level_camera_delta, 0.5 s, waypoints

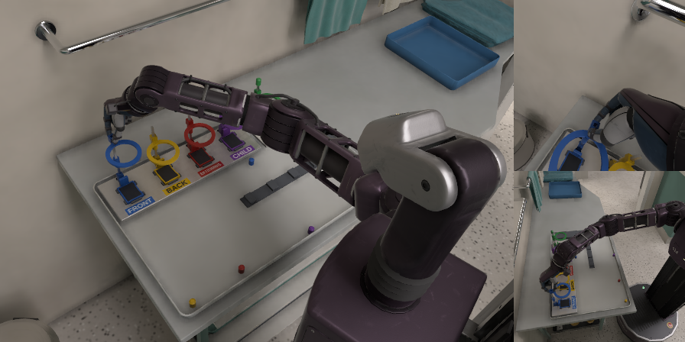R -266 748 730, -24 94 -24, -61 4 79, 4, tips 13 27 105, 13 50 105, 5 37 58, -8 34 51, -18 33 47. Base. Camera 1684, 5 76 65, 100 -7 0

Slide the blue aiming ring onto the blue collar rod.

R496502502501501501496t500505498i500496499m500500500r500500500l500500500 B500500500
